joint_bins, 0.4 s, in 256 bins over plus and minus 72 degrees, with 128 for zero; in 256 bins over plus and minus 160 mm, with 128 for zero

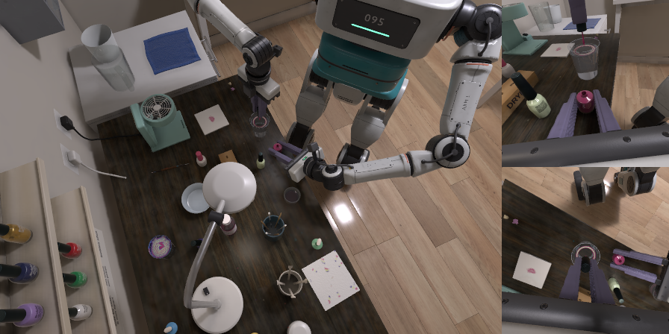R joints 101 59 -104 129 -88 83 -91, 348 -225 135, 0 0 -100, 34 94 0, 16. L joints 56 16 -86 72 -56 49 -84, 391 -139 18, -29 -82 -49, -94 34 0, 31. Torso joints 325. Base. Camera 859 44 994, -34 -22 -91, -46 89 -4

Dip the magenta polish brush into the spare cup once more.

126 128 127 128 125 126 128 19 128 128 128 128 128 128 128 53 128 128 128 128
